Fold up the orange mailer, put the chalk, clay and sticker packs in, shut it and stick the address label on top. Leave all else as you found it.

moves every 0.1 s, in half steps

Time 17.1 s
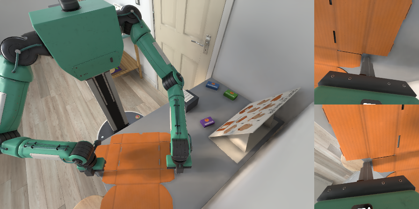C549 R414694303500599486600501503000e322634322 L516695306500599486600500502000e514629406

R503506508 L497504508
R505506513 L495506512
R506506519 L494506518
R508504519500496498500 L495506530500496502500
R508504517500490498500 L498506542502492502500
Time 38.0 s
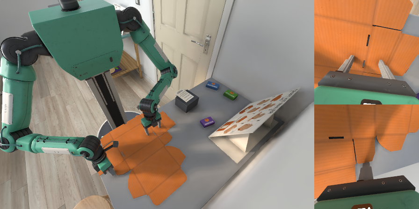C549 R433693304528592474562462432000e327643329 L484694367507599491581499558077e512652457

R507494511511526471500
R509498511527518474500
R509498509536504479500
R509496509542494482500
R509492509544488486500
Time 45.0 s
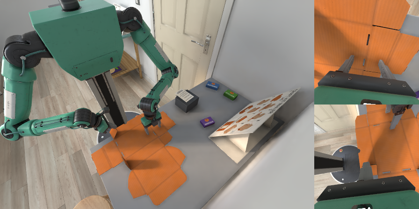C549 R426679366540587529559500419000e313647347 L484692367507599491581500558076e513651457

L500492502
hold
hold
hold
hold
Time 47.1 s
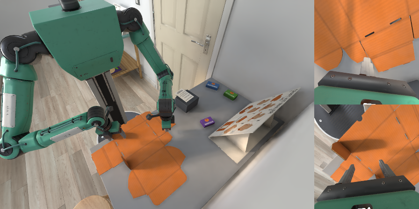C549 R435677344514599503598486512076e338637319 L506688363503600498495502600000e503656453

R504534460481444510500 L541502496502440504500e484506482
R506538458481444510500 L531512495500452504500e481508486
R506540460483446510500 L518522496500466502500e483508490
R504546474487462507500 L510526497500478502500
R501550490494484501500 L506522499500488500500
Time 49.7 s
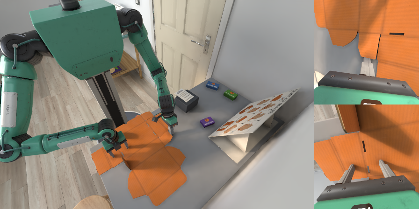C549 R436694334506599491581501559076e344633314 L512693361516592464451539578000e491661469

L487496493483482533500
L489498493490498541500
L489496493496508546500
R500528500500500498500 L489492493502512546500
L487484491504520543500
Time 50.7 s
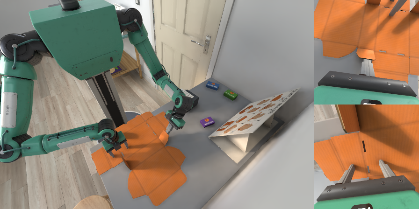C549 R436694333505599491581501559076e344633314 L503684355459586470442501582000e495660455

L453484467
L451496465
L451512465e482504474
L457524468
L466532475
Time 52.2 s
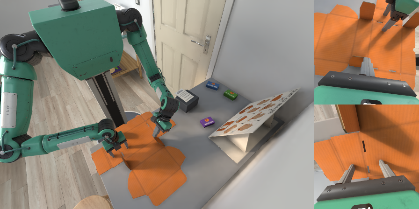C549 R436694333505599491581501559076e344633314 L486680353460587470442501581000e488662453

L496496622
L492508626
L490512628500502502500
L484520625497500506500
L477530620495500510500
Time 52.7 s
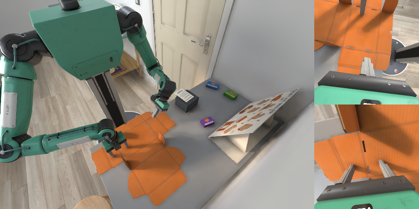C549 R436694333506599491581501559076e344633314 L484681387458585469442501581000e482661488

L471536612493500511500
L468540603493500511500
L474534584493500509500
L480524558495500508500
L491514529
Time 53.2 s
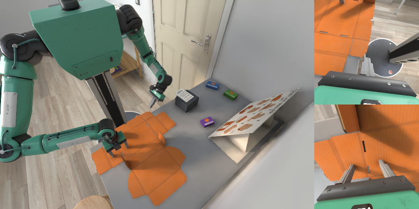C549 R436694333506599491581501559076e344633314 L476689412450579464442501581000e469650516

hold
hold
hold
hold
hold
L500500496
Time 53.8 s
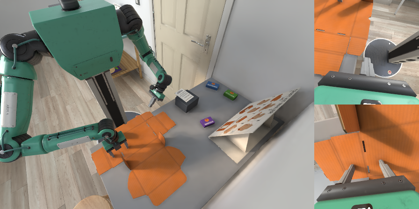C549 R436694333506599491581501559076e344633314 L476690413450579464442500581000e468649517

hold
hold
hold
L498526496
L497550490
L500546480
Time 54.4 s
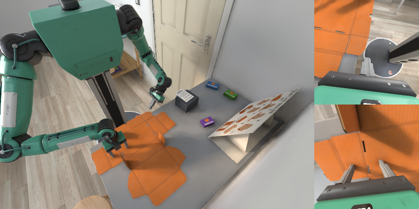C549 R436694333506599491581501559076e344633314 L476695412450579464442500582000e468651516

L502526474
L500508480500500500500
L493494489
L493482493
L495472491
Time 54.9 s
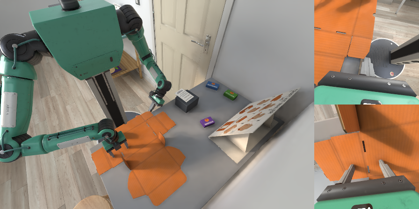C549 R436694333506599491581501559076e344633314 L475697408450579464442500582000e468653512

L498464482502500498500
L499458470505500494500
L492456459505500490500
L482456454505500490500
L472462453507500491500
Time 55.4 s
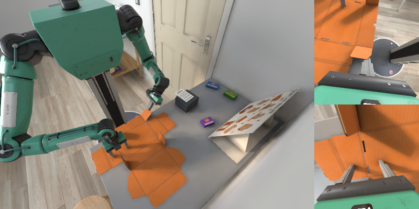C549 R436694333506599491581501559076e344633314 L473686401455583468442500582000e471656505

L466470455509500491500
L458482458505500492500
L451496461
L451512467
L455524468
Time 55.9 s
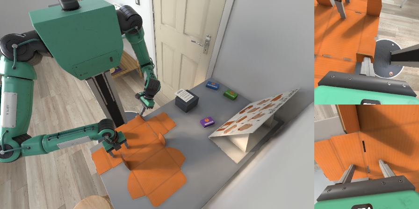C549 R436694333506599491581501559076e344633314 L463683391460587471442501581000e468662493

L464532475
L476532482
L485528489
L491522493
L496516498
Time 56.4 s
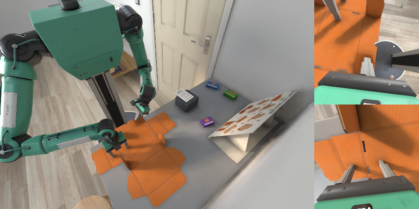C549 R436694333506599491581501559076e344633314 L455691385459587471442501582000e464663490

L498506498
L502476500
L504444502
L504434502
L504444502
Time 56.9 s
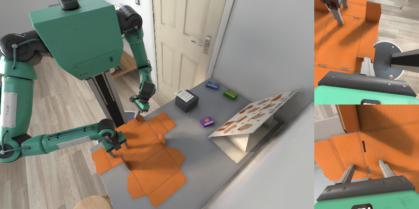C549 R436694333506599491581501559076e344633314 L456682386460587470442501581000e464663488

L502468500
L500488500
hold
hold
hold
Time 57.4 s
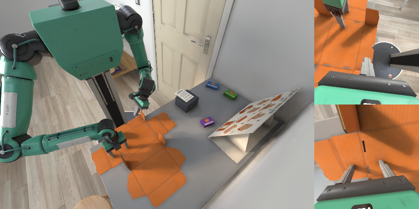C549 R436694333506599491581501559076e344633314 L456678386459586470442501581000e465664487

hold
hold
hold
hold
L486518503486496479500e486488547
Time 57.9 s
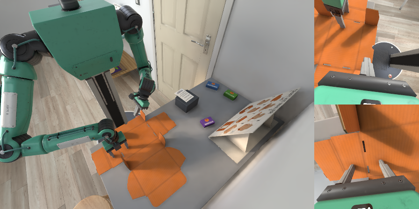C549 R436694333506599491581501559076e344633314 L456678386459586470442501581000e465664487

L473534508468490457500e459470595
L466536515461486446500e435458616
L466534515459486446500e421448611
L467530511459488446500e406438600
L467528511461488446500e388430584
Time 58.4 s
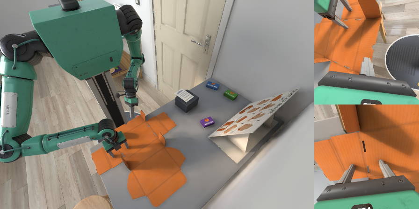C549 R436694333506599491581501559076e344633314 L448688389504580440447552567000e448652513

L469528511465488450500e378430561
L475528510468490457500e352428532
L482532502475492465500e355436500
L495542487486496481500e416476478
L512536477e481512472
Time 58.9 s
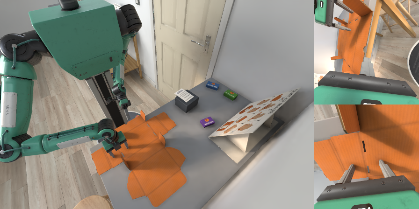C549 R436694333506599490581501559076e344633314 L442696390533556424467582547000e416638518

L518508478e514522483
L516480481e525516494
L511460485502500502500e526514498
L516448481506500505500e535522495
L518450476517500512500e548538478
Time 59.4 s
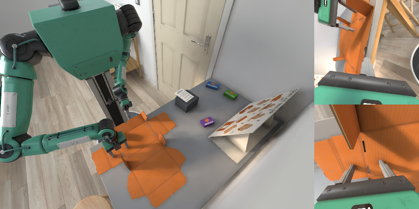C549 R436694333506599490581501559076e344633314 L445691386532558425465580548000e422643516

L521456472526500519500
R498528504 L523462468530502523500
R498528504498498496500 L525470464532502523500
R498524504487498489500 L528476460530500521500
R498522504479500484500 L521482466524500518500
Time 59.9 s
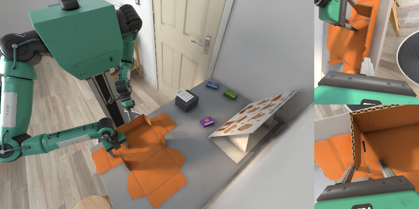C549 R436694333510598485581501558076e343634315 L451682378518581445452557567000e429656497

R498522504474498479500 L512490481513502509500
R497522506470498477500 L505494492504502502500
R497522506472498479500 L500496498
R497522506474498479500e476514520
R498520502476498482500e478512518
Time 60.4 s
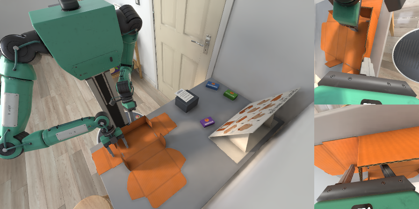C549 R437693333529586458582501558076e336637319 L452681375514585450450550571000e429659490

R500518500478498482500e482512518 L504488504506504503500
R502512498478498482500 L506462517519516512500e526520458
R500510502479500486500 L520446520531534515500e554534419
R498514502485500491500 L556456501533556509500e599542385
L576472481530564505500
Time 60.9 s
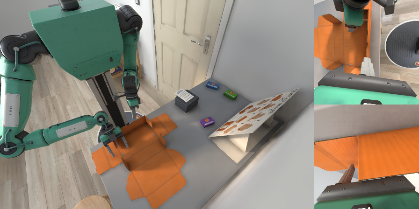C549 R438691332538577448581500559076e334638321 L458673377497594466466531589000e441665474

L564484478522552504500e608518404
L542490482514538505500e626504444
L533494487512532505500e674490468
R493518505491502493500 L535496489514530505500e673476472
L540498480517536512500e657460457
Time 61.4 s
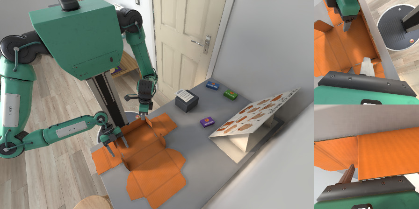C549 R438691332538577448581500559076e334638321 L472670372483597485502516599000e480665458

L544504462524550524500e653442428
L551506449531560533500e648424406
L555506445533564537500e631408392
L555504445530562539500e609396386
R494520501 L555502447531560537500e590382378
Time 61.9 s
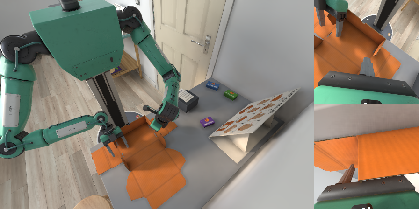C549 R438691332538577448581500559076e334638321 L485672358458586527552499585000e517643433

L555500449529558533500e565372370
L551500455525552531500e536372371
L541500466518538522500e510394394
L524498482507518511500e500440442
L506498497
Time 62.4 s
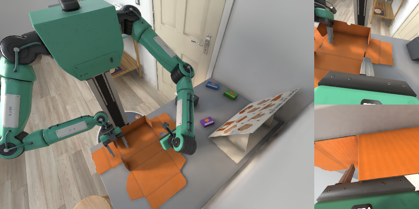C549 R438691332538577448581500559076e334638321 L497672348457567561582500558000e526615405

hold
hold
hold
hold
L498498502
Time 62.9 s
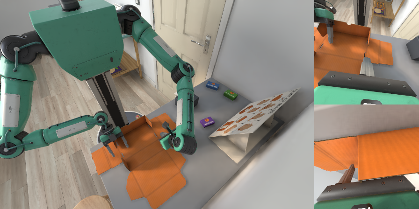C549 R438691332538577448581500559076e334638321 L497672348457567560582501558000e526615405

L498498504
hold
hold
L498498500500500500540
L498498500500500500540
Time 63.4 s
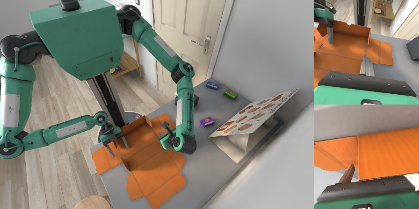C549 R438691332538577448581500559076e334638321 L497672348457567560582501558008e526615405

L498498502500500500538
L500500502
L500502502
L500522496500502500500e490494481
L501548490500504498500e481486464
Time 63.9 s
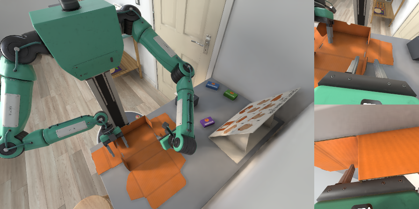C549 R438691332538577448581500559076e334638321 L497674348457567561582501557046e525615404

L504560484500506498500e470486457
L505556484500506500500e460498458
L503536492
L500514498
L500502502498500498500
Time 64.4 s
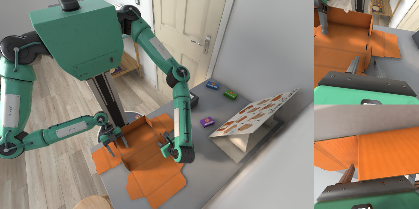C549 R438691332538577448581500559076e334638321 L497686345459566563584500554046e519614397

hold
hold
L500498502
hold
hold
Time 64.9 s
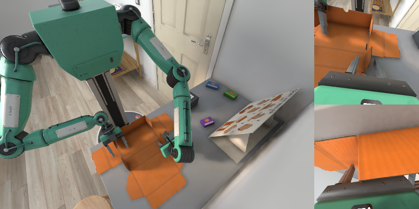C549 R438691332538577448581500559076e334638321 L497686345460567562584500554046e519614397

L500496502
hold
L500498502
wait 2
L500500502500500500460
L500500502500500500460
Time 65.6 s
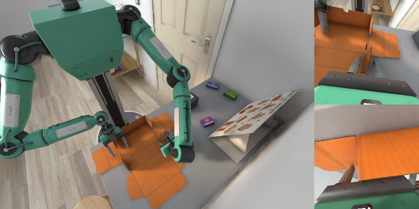C549 R438691332538577448581500559076e334638321 L498686345460567562584500554030e519614397

L500500502500500500460
hold
L502498504496500498500
L499496506491500493500
L497492510481500486500
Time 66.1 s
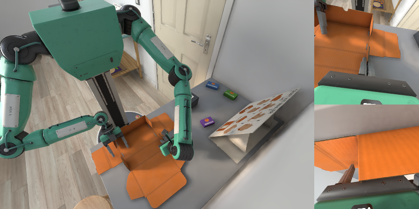C549 R438691332538577448581500559076e334638321 L497685346462571559584500555002e522614399

L495490512472500481500
L492488517464500477500
L490488521457500470500
L488490523449502467500
L486492525445502465500e551480575
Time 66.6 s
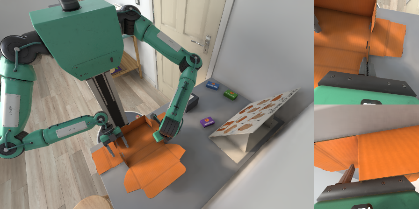C549 R438691332538577448581500559076e334638321 L495683350484596524583500555003e537611418

L483496529443502462500
L481500530441502462500
L481506530441502462500
L481512528445502465500
L486518523449502465500
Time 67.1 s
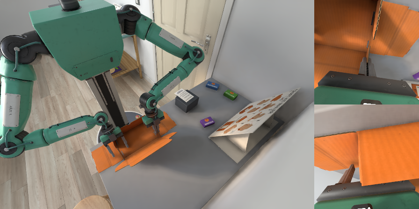C549 R438692332538576448581500559076e334638321 L490682357519593469584501554003e544612436

L488522521457500470500e487540533
L490524517466500477500e486536525
L495524514474500481500e486534521
L497522508483500488500e487526515
L500520504491500493500e491516507
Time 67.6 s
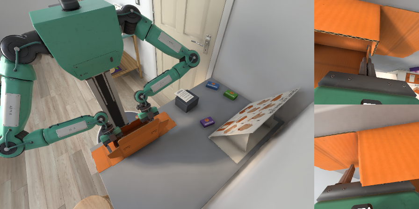C549 R438692332538576447581500559076e334638321 L487683360536575444584501554002e541620443

L502518502
L502518500502500500500
L504516498
hold
R496514502494502495460
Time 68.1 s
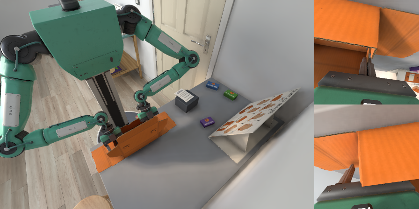C549 R438692332538576447581500559076e334638321 L487684361536573442584501554002e541621444

R496514502494502495460
R496514502492502495460
R496514502492502495460
R496514502494502495465
hold
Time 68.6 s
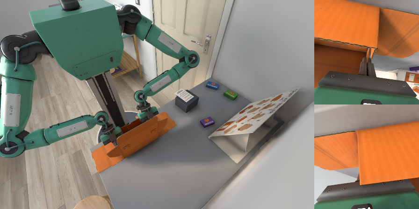C549 R438691332537576447582501558003e334638321 L487684361536573442584501554002e541621444

hold
R498516502495498493500
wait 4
R500500500500500500500
hold
hold
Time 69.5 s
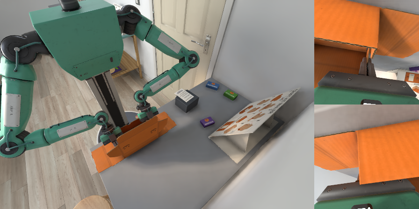C549 R438691332536576447582501557003e334639322 L487684361537573442584501554002e541621444

hold
R500498500500500500500
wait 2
R500500502
hold
R500500502500500500510
hold
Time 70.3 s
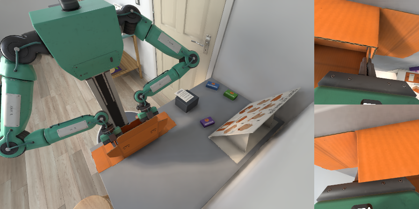C549 R438691332536577447582501557013e335639322 L487684361536573443584501554002e541621444

hold
R500502498
L504516498500500500500
L502518498496500498500
L502520500494498495500
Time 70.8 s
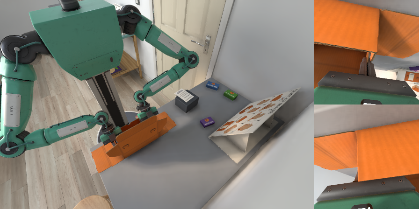C549 R438691332536577447582501557013e335639322 L487684361538570440584501554002e540622444

L502520500493498493500
L504520500496500496500
hold
hold
R500520496493498493487
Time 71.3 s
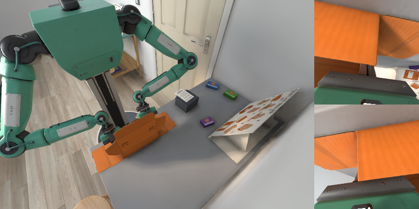C549 R438691332537576447582501557013e335639322 L487685361540566437584500554002e539624445

R500534496487496489500
R494536501489498493500
hold
R496536504
L504514496
L504506498502500500500
